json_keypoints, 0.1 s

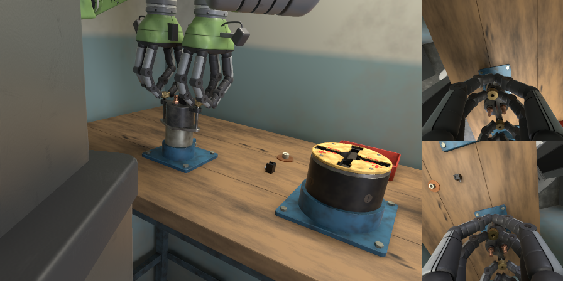R 427 -118 139, 0 1 -100, -74 67 0, 0, tips 18 -6 143, 18 5 143, -18 17 146, -18 -15 146. L 492 -16 139, 0 0 -100, 74 -67 0, 0, tips 18 8 143, 18 -4 142, -18 -16 146, -18 16 146. Camera -175 -173 274, 94 6 -34, 9 -99 7
{"right": {"points": [427.1, -119.1, 258.9, 434.4, -125.1, 138.8, 419.5, -111.8, 138.9], "thumb": [18.4, -6.3, 143.5], "index": [18.4, 5.2, 143.0], "middle": [-18.4, 16.6, 146.2], "ring": [-18.4, -15.3, 145.8]}, "left": {"points": [492.1, -16.0, 258.5, 499.3, -23.0, 138.5, 484.5, -9.6, 138.5], "thumb": [18.4, 7.9, 143.5], "index": [18.4, -3.7, 142.4], "middle": [-18.4, -15.8, 145.6], "ring": [-18.4, 16.1, 146.1]}}

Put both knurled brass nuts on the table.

{"right": {"points": [433.7, -122.4, 259.1, 442.8, -124.8, 139.1, 423.7, -118.7, 139.2], "thumb": [18.4, -5.4, 143.1], "index": [18.4, 3.8, 141.6], "middle": [-18.4, 4.1, 141.8], "ring": [-18.4, -4.9, 141.4]}, "left": {"points": [484.7, -13.1, 258.1, 494.4, -15.4, 138.1, 475.3, -9.4, 138.1], "thumb": [18.4, 3.8, 141.8], "index": [18.4, 3.0, 139.0], "middle": [-18.4, 1.4, 139.2], "ring": [-18.4, -2.4, 138.6]}}
